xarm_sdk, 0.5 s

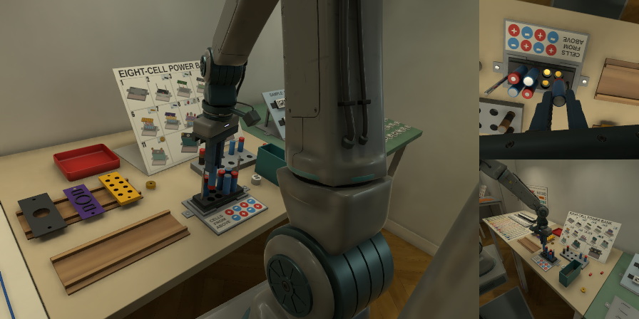R 441 -89 926, 0 0 -100, -39 92 0, 17. Camera -66 250 1282, 68 -55 -48, -58 -81 12
arm.set_servo_cartesian([441.4, -88.6, 926.1, 180.0, -0.1, -157.3])
arm.set_gripper_position(131)

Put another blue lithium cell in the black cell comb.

arm.set_servo_cartesian([441.1, -88.8, 889.9, 180.1, 0.0, -157.3])
arm.set_gripper_position(0)
